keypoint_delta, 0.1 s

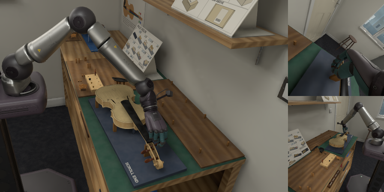R 118 687 778, 8 99 -11, 39 -13 -91, 2, tips 17 38 123, 24 52 125, 6 57 124, -10 43 56, -22 42 51. Base. Camera 775, 4 52 86, 100 -8 0

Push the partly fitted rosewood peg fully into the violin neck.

R501500494496500504491503511t500516494i497489495m499494497r500499500l500500500 B500500500
